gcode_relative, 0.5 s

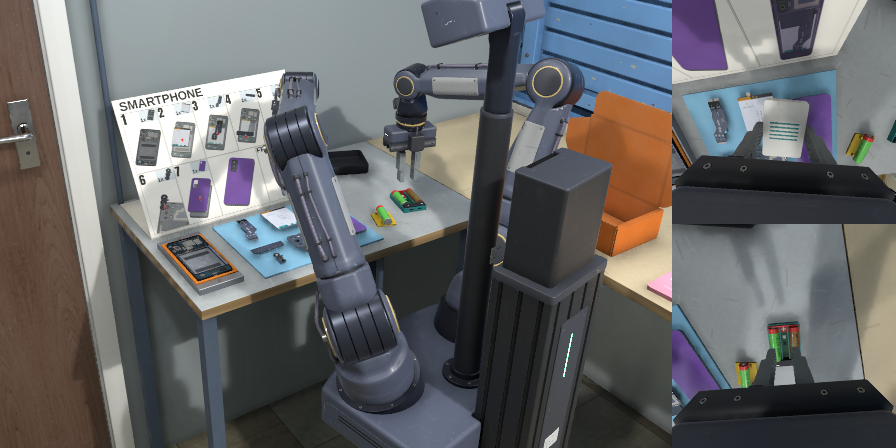R 357 -252 69, 0 0 -100, -42 -91 0, 22. L 456 -11 82, 0 0 -100, -41 -91 0, 57. Base. Camera -664 972 808, 63 -61 -48, -69 -72 1

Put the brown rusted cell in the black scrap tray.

T1 G91 G1 X-11.4 Y-14.4 Z-25.9
T2 G91 G1 X0.0 Y0.0 Z0.0 A0.0 B0.0 C0.0 S47.5
